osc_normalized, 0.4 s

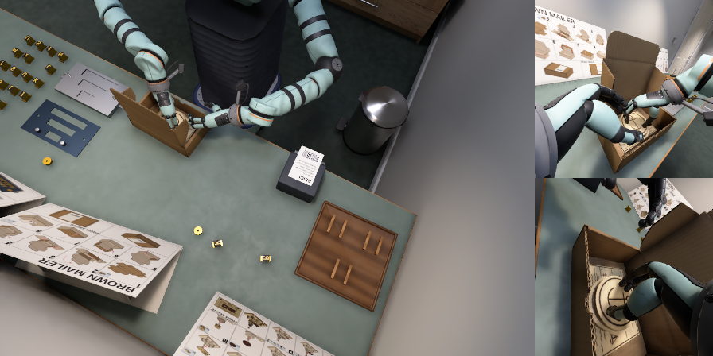R 593 80 41, 0 1 -100, 75 66 1, 39, tips 13 13 105, 18 65 106, 3 66 105. L 567 173 132, -27 -82 -50, -95 31 0, 49, tips 13 -9 105, 18 -70 105, 4 -70 105. Base. Camera 990 531 1022, -34 -9 -93, -44 89 8

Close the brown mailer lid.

[0.005, -0.002, 0.154, 0.000, 0.000, 0.000, -0.59, -0.002, -0.093, -0.002, 0.001, 0.090, -0.007, 0.000, 0.095, -0.001, 0.012, -0.045, 0.122, 0.148, -0.101, 0.041, 0.02, 0.000, -0.025, -0.001, 0.001, 0.026, -0.004, 0.000, 0.030, 0.000, 0.000, 0.000, 0.000]
